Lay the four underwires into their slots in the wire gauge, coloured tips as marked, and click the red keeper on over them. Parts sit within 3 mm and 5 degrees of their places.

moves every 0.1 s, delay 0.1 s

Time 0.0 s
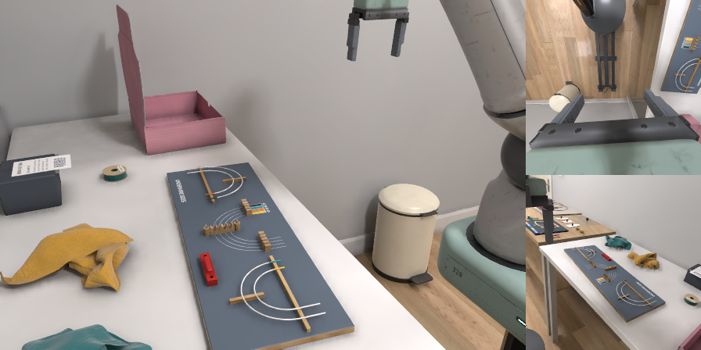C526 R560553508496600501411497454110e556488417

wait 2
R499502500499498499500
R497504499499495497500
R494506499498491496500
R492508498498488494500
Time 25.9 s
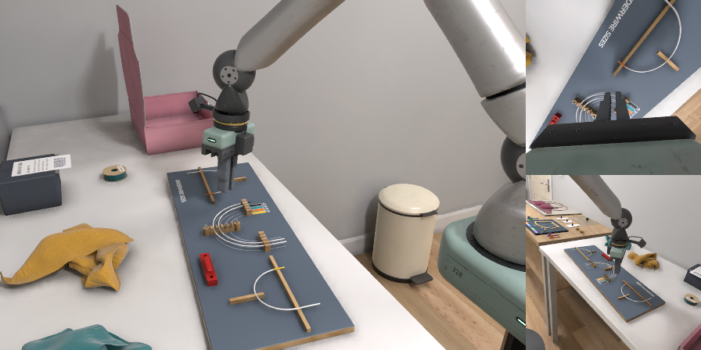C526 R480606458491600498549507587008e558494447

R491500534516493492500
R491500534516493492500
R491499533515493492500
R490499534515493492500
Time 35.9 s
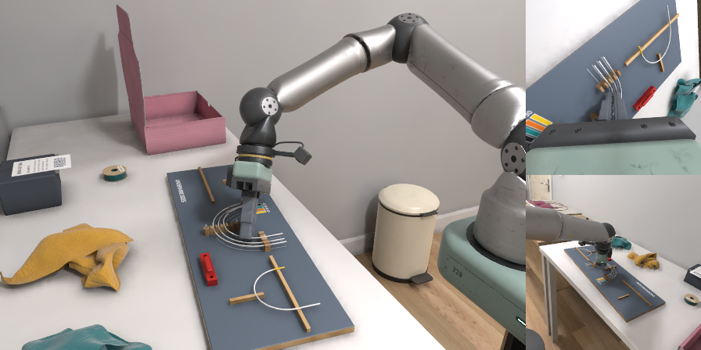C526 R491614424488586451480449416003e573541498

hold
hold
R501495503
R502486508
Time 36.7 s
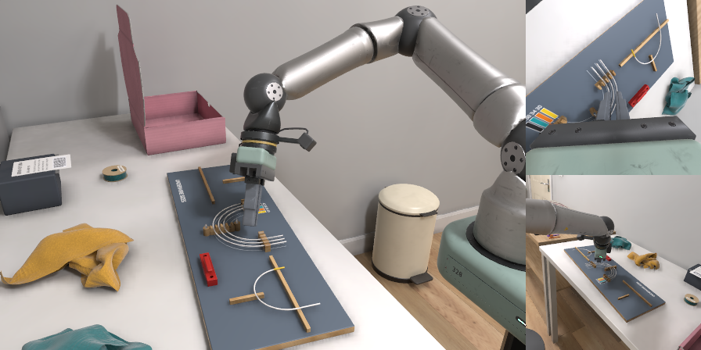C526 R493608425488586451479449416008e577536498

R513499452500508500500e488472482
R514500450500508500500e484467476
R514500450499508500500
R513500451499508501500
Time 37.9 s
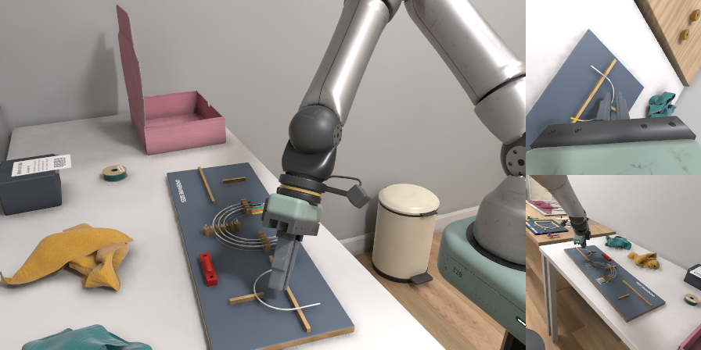C526 R504609383476585453461447425008e562507471

hold
R500500500
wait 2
R497506496
R494512492500501500500
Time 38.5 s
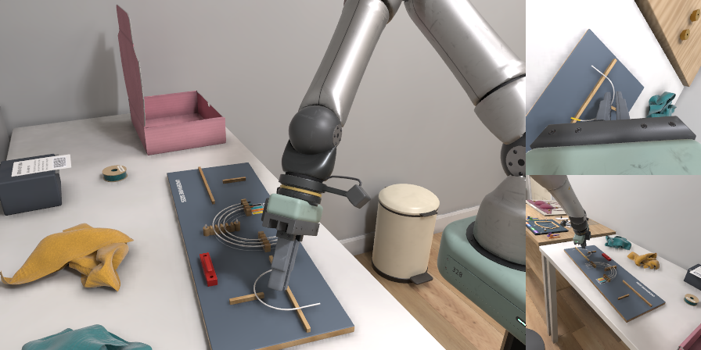C526 R504609384476585453461447425008e562507471

R494513492
R497509495
R498506497
R499504497
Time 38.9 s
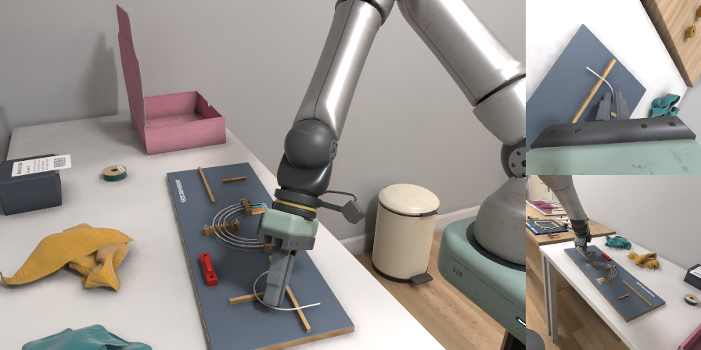C526 R502614381475585453460447425008e557506465

hold
hold
hold
R500500500501500500492
hold
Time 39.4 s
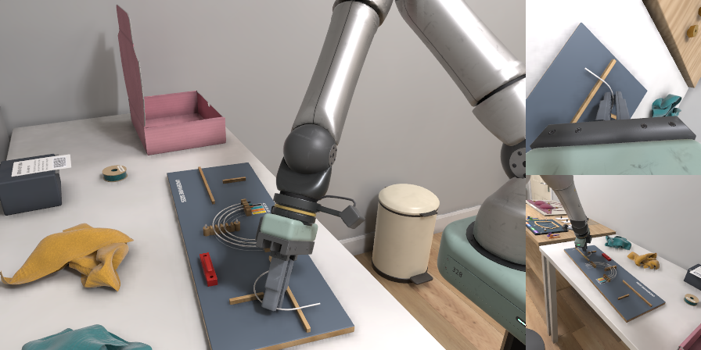C526 R502615380475585454460447425008e556506464

hold
hold
hold
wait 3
R499489501
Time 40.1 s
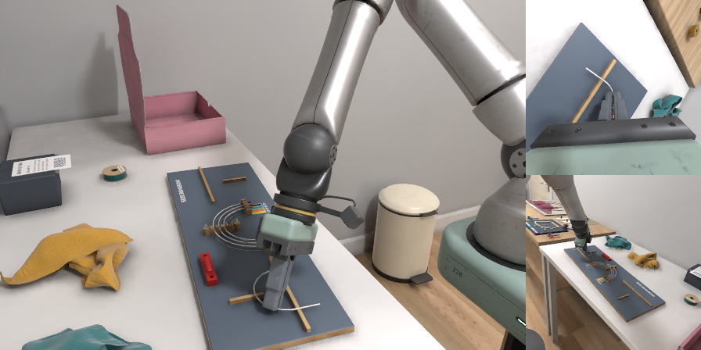C526 R502615380475585454460448424003e556505463

R498480505
R495481522
R490487538
R487491548
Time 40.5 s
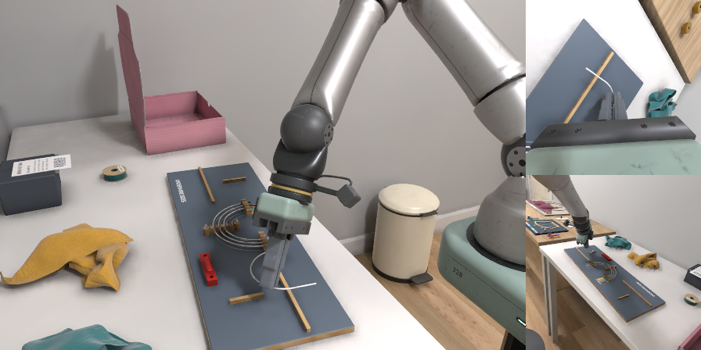C526 R500608386475586455460448424003e561508470

R487495550
R487498551
R487501551
R486503550
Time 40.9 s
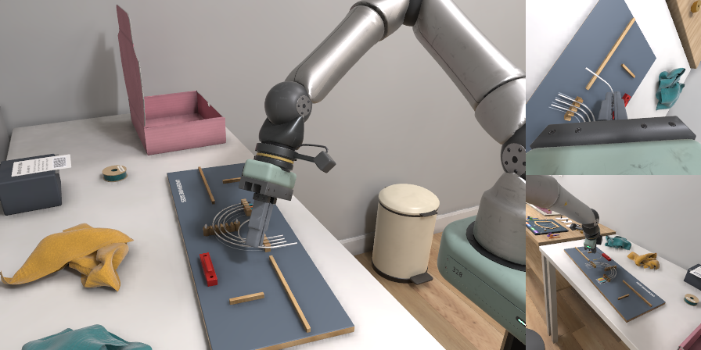C526 R494606409475585454460448425003e572520488

R487505546
R491510534
R494513521
R497512509e499512505
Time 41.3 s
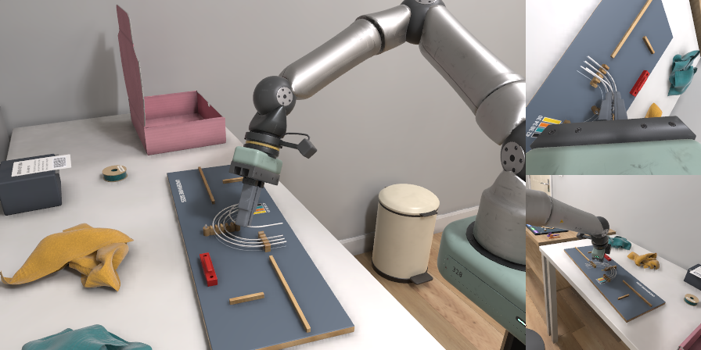C526 R490609426475585454460448425003e579531496

R500509503e499508503
R500504500e500502501
R500501499
hold
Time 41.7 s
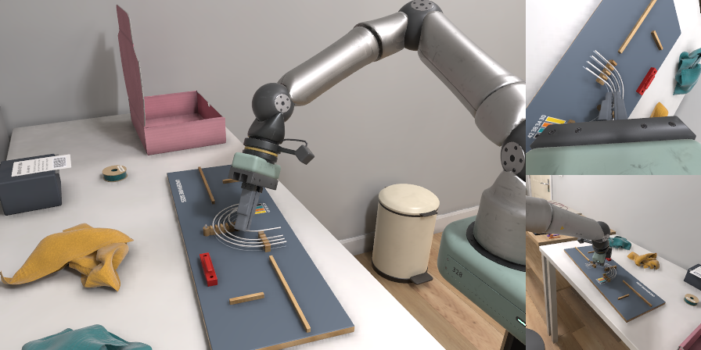C526 R489612427475585454460448425003e578534497

hold
R500500500
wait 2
R500503500499500500500
R500505500
R500505500
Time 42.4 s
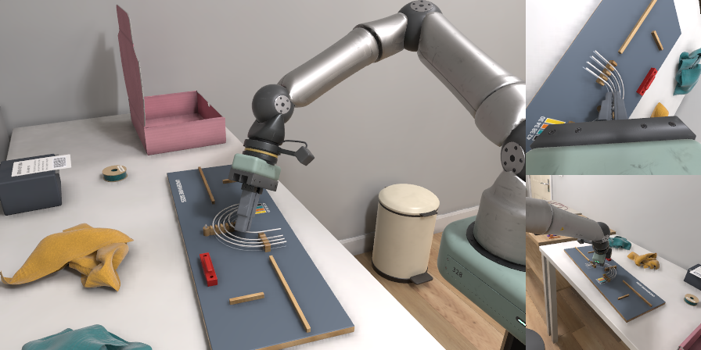C526 R489613427475585454460447425003e578535498

R500504500
hold
hold
hold
R500500500500501500510
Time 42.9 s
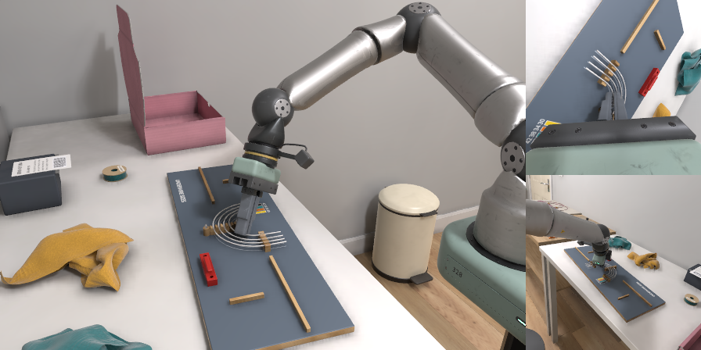C526 R489614427475585454460447425003e578536498

R500500500500501500506
R500500500500500500500
hold
R501495502
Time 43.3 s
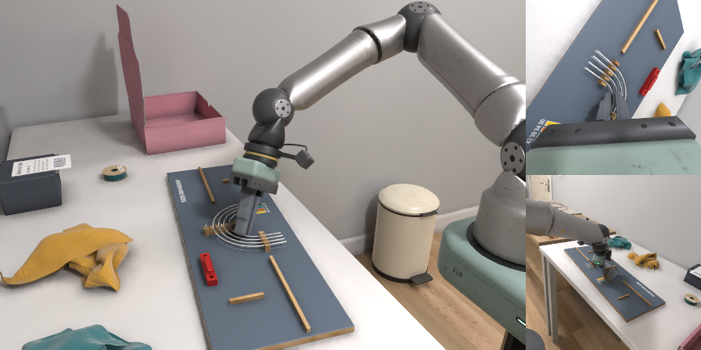C526 R489614427475585454460447425008e578535498

R504487506
R504482507500502498500
R502480504499505494500
R497484497499507489500
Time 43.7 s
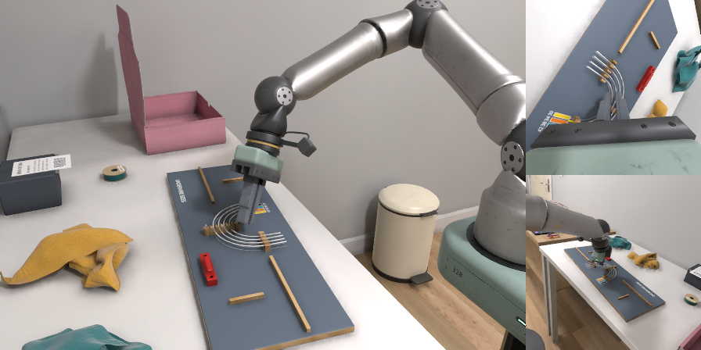C526 R490608430476585454457448426008e581533498

R493491490498509487500
R490497486498510486500
R490499485498510486500
R490499484498510486505
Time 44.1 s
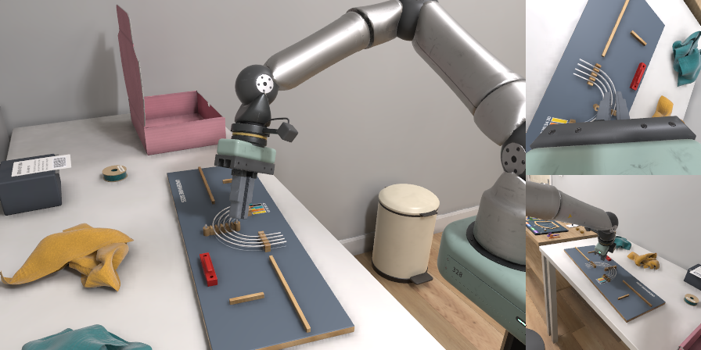C526 R487605425487588454438457435008e574528493

R491499484498511486500
R491499484499511486500
R490499484499510486500
R490499484498510486500
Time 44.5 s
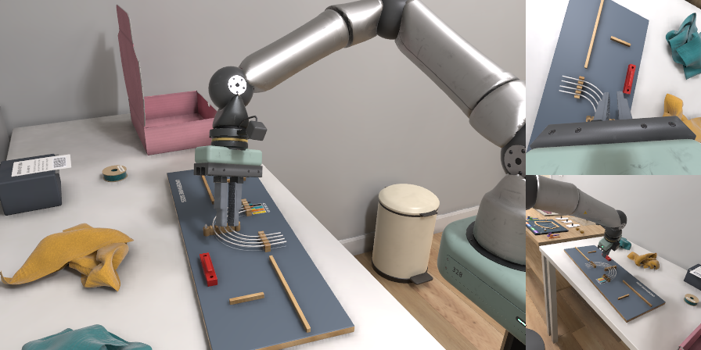C526 R483604418498588453420471447013e562526486

R490498484498510486500
R491498484498510486500
R490498484498511486500
R491501485498510488500
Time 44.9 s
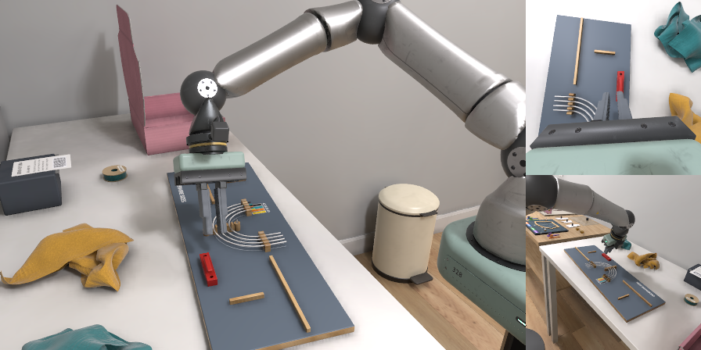C526 R479603411510586450408488462013e552527480

R493505486498507490500
R496507490499505493500
R499507494
R500505498
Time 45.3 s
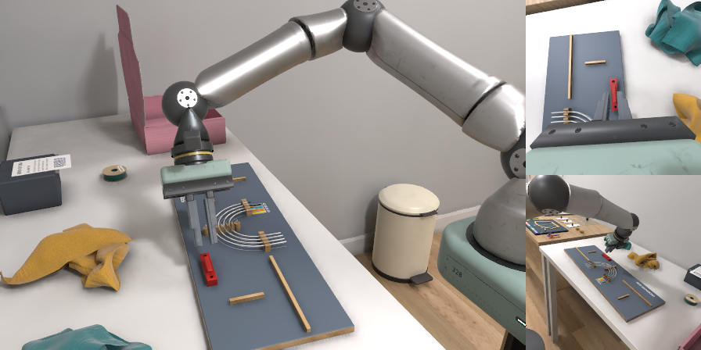C526 R476605406516583447404500471013e545530475

R500503500
R500501500
hold
hold
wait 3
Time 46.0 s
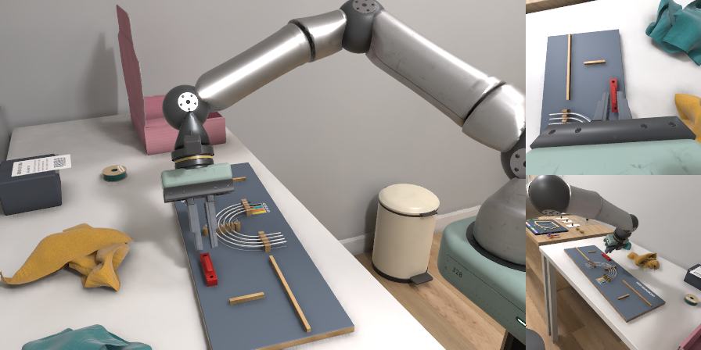C526 R476606405516583447404500471013e545531475

R500506496
R501513493
R502513492
R502509494
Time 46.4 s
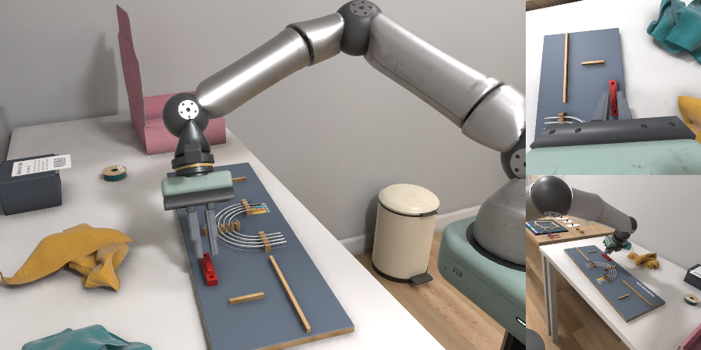C526 R477610403516583447404500471013e544532475

R501506496
R500504498
hold
hold
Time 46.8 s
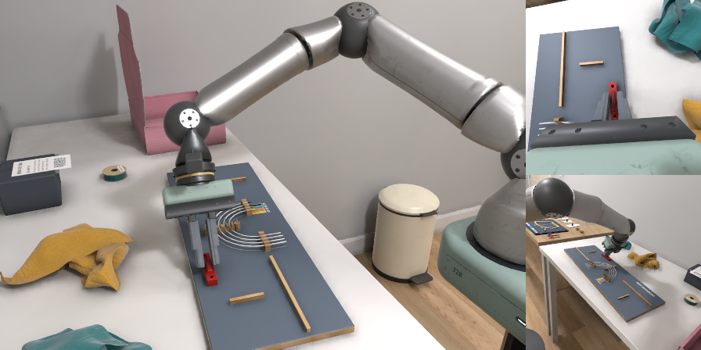C526 R477612402516583447404500471013e542533474

R500500500500500500487
hold
hold
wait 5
R500490500
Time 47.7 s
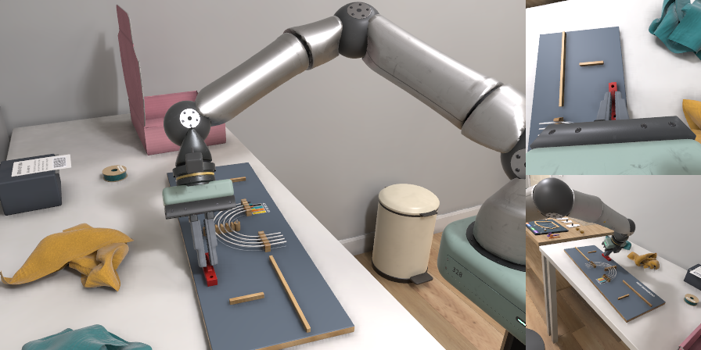C526 R477612402516583447404500471006e542533474

R500481501500502500500
R500481506500509500500e514488506
R501487510500515500500
R500491512500518500500
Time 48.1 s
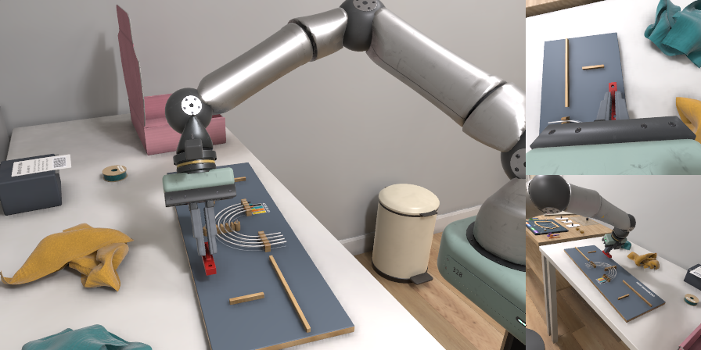C526 R477606403513584446403500477006e546529475

R500494512500519500500
R500496513499519500500
R500496513499518500500
R500497513500518500500
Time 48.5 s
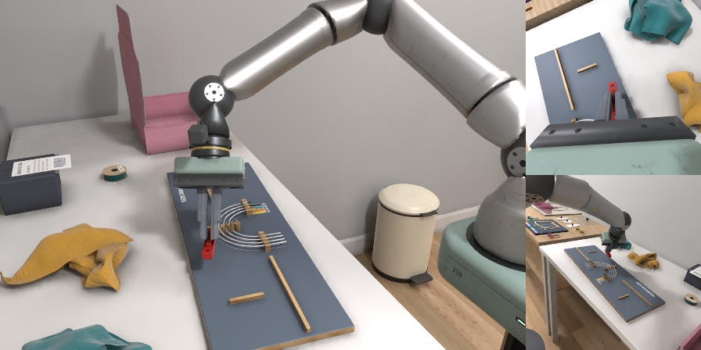C526 R477603408497583445400500505006e555522478

R500498512500519500500
R501498512500518500500
R500499513500518500500
R500499513500519500500
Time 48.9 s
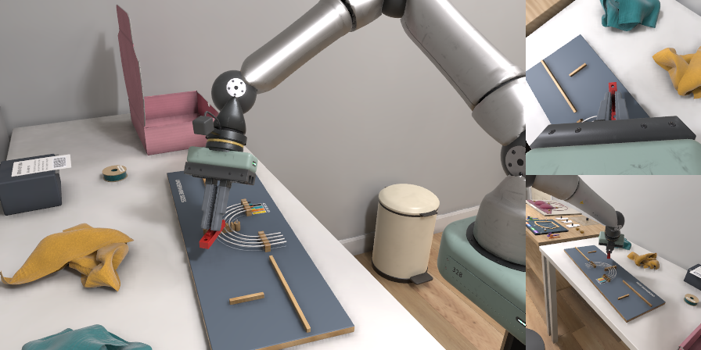C526 R477602414482583447405500532006e563514478

R500500513500518500500
R500501513500518500500
R500501513500518500500
R500501513501519500500
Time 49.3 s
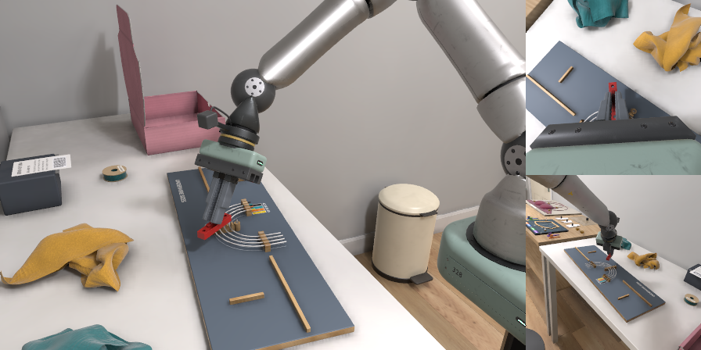C526 R477602420468583454418500558006e568506474

R500501512501519500500
R501501512500518500500
R501501513500518500500
R500502513500518500500
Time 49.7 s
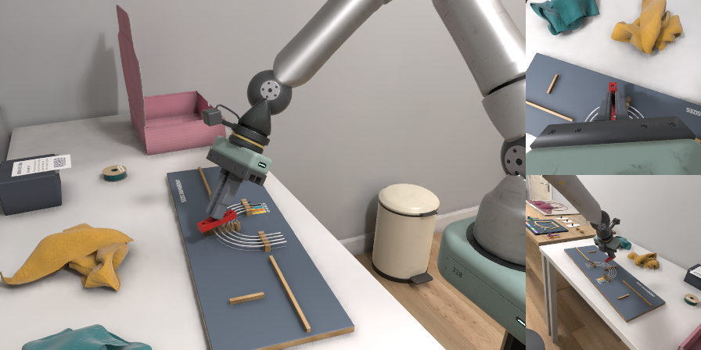C526 R477603424458583464435500576006e571498466

R500503512500518500500
R501503513500518500500
R501503511500515500500
R500504507500510500500
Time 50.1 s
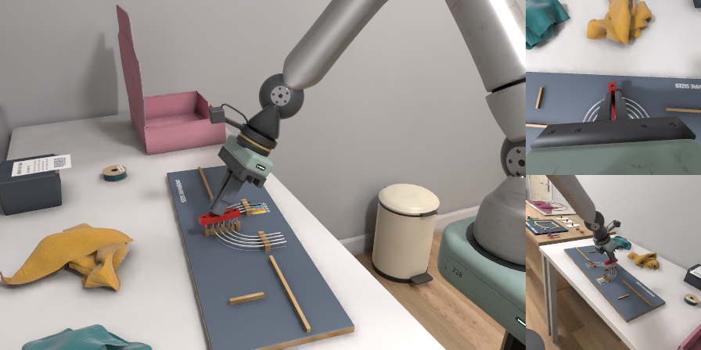C526 R478604431449583479462500592006e571492456

R500505503500505500500
R501503501
hold
R500500500
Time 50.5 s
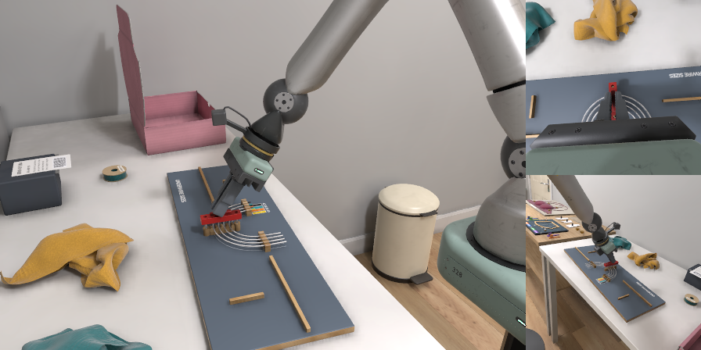C526 R478605433447583484471500596006e570490452

hold
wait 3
R500504500
R500508500
R500509500
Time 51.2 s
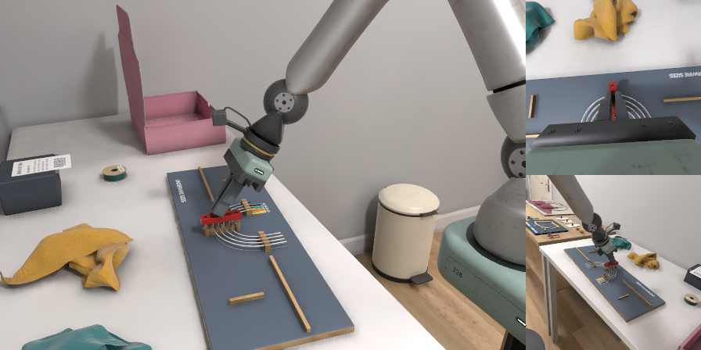C526 R478606433447583484471500596006e569490452

R500509501
R500509500
R500510500
R500511500
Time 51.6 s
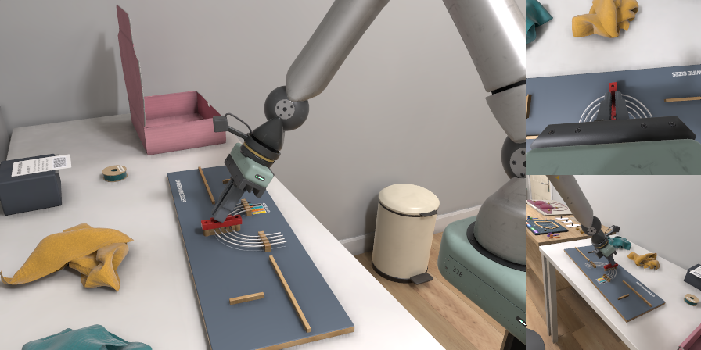C526 R478608433446583484471500596007e567492453

hold
hold
R500507500
R500504500
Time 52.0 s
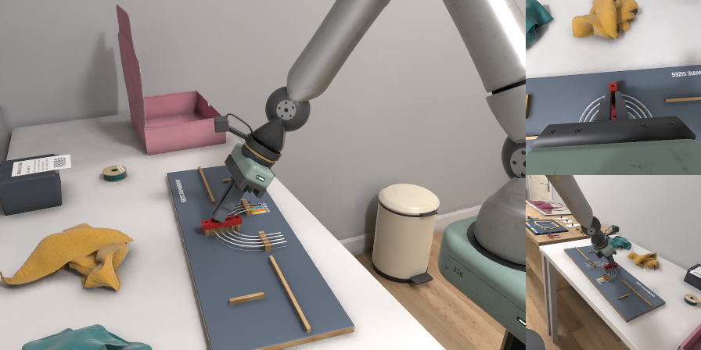C526 R478608433445582484471500596007e568492453

R500501500
R500499500
R500498500
hold
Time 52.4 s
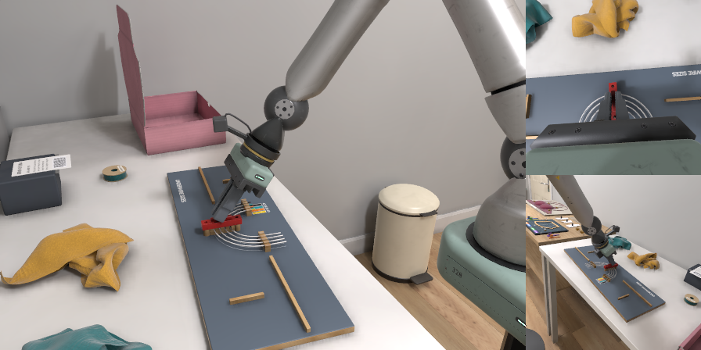C526 R478608433446583484471500596007e568492453

hold
R500498500500500500515
hold
hold
hold
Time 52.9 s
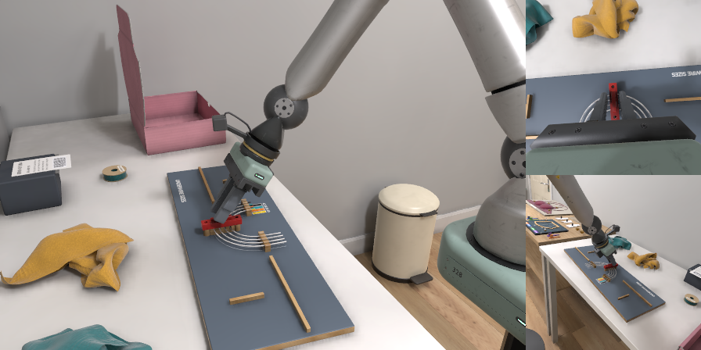C526 R478608433446583484471500596022e568491453

R504496501500500500518
R509487503
R514474505500500500535
R516462505
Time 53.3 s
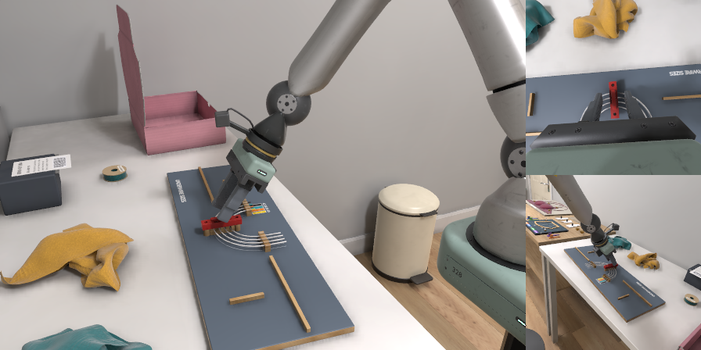C526 R479605434446583484471500596040e571490453

R516457504500500500531
R513459503
R509467503500500499509
R506478502
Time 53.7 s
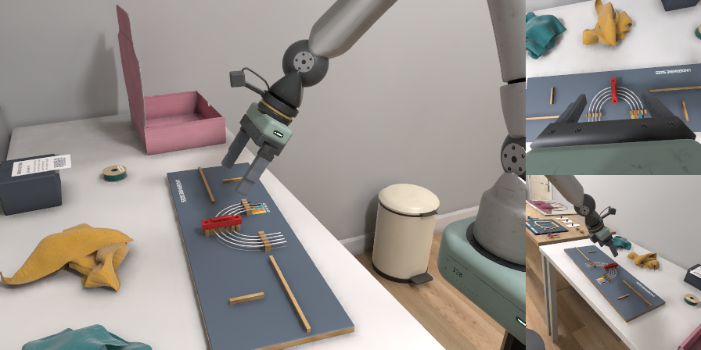C526 R486588435446583484471500596101e588483449

R503488501
hold
hold
hold
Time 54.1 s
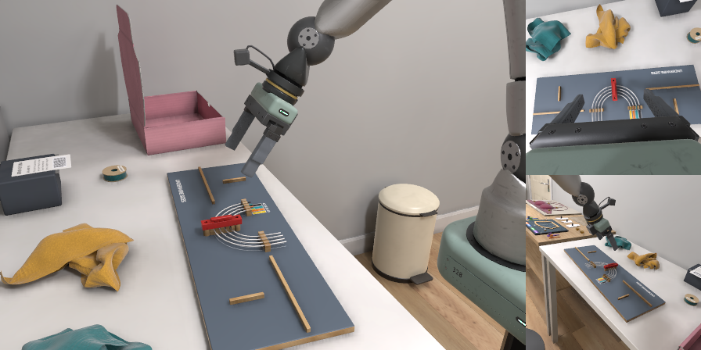C526 R488581436447583484471500596110e593481446

hold
hold
hold
hold
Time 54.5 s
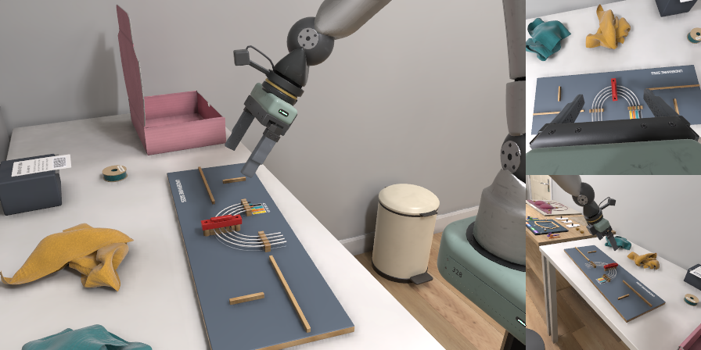C526 R488581436447583484471500596110e593481446

hold
hold
hold
